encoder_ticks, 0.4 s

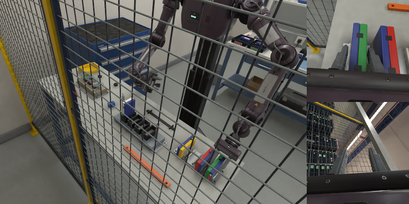R joints 11 9 -15 57 -70 49 38, 481 9 1078, 34 82 46, -62 -17 76, 44. L joints 54 56 -116 63 19 -5 -80, 582 445 889, 77 -6 -64, -8 -100 0, 40. Torso joints 928. Base. Camera 1207 508 1651, -64 -45 -62, -63 77 9
2178,2145,1881,2692,1252,2601,2484,44,2665,2688,723,2761,2263,1996,1133,40,928,0,0,2048

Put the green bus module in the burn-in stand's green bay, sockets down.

2178,2145,1881,2692,1252,2601,2484,44,2665,2687,724,2759,2262,1997,1134,16,928,0,0,2048
